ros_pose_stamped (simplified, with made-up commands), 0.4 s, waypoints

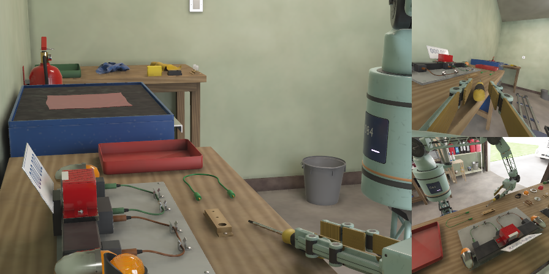R 514 537 36, 43 -90 -7, -90 -43 -1, 52. Camera 909 1420 434, -21 -95 -23, -98 22 0
pose: {position: {x: 0.5136, y: 0.5369, z: 0.0360}, orientation: {x: 0.616, y: -0.394, z: 0.578, w: 0.362}}
gripper: {position: 0.0516}

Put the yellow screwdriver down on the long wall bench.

pose: {position: {x: 0.4957, y: 0.5764, z: 0.1030}, orientation: {x: 0.615, y: -0.392, z: 0.578, w: 0.365}}
